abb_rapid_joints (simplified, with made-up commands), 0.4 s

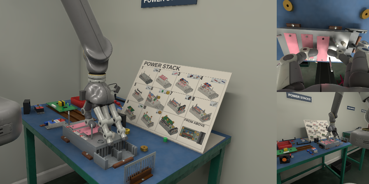R joints -11 22 -24 134 13 30 67, 432 -73 65, 1 0 -100, -24 -97 0, 27, tips 0 -27 158, 30 115 165, 0 23 160, -30 116 164. Torso joints 747. Base. Camera -134 -564 391, 84 49 -24, 51 -86 6
MoveAbsJ [-10.8,22.4,-23.6,134.2,12.7,30.0,66.9], v10, fine, tool0;
g_MoveTo 26.5;
Set_thumb [0.0,-26.6,158.0];
Set_index [30.3,114.8,165.3];
Set_middle [0.0,23.2,159.9];
Set_ring [-30.3,115.8,163.9];
Set_torso [747.1];
Set_base [0.0,0.0,0.0];

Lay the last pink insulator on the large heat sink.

MoveAbsJ [-9.7,23.8,-22.5,134.3,14.5,28.4,66.1], v30, fine, tool0;
g_MoveTo 23.9;
Set_thumb [0.0,-25.6,157.8];
Set_index [30.3,120.1,160.3];
Set_middle [0.0,22.1,159.5];
Set_ring [-30.3,116.4,163.8];
Set_base [0.1,0.0,0.0];
